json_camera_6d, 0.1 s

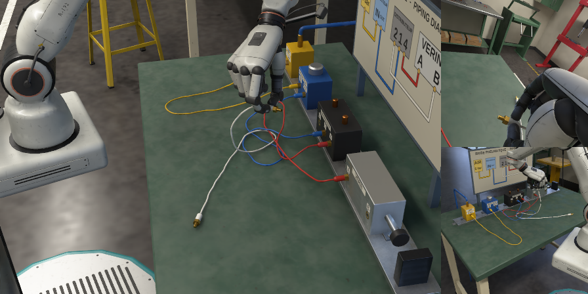R 110 -83 1399, 13 92 37, -61 37 -70, 0, tips 24 52 154, 27 79 157, 10 64 89, -14 60 80, -31 59 73. Base. Camera 1778, -4 -81 -58
{"arm": {"position": [0.110, -0.083, 1.399], "rotation": [0.779, 0.132, -0.613, -0.613, 0.366, -0.700], "gripper": 0.000, "thumb": [0.024, 0.052, 0.154], "index": [0.027, 0.079, 0.157], "middle": [0.010, 0.064, 0.089], "ring": [-0.014, 0.060, 0.080], "little": [-0.031, 0.059, 0.073]}, "base": [0.000, 0.000, 0.000]}

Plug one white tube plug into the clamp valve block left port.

{"arm": {"position": [0.131, -0.081, 1.455], "rotation": [0.909, -0.028, -0.416, -0.367, 0.421, -0.830], "gripper": 0.000, "thumb": [0.026, 0.062, 0.150], "index": [0.028, 0.070, 0.152], "middle": [0.010, 0.064, 0.089], "ring": [-0.014, 0.060, 0.080], "little": [-0.030, 0.059, 0.073]}, "base": [0.000, 0.000, 0.000]}
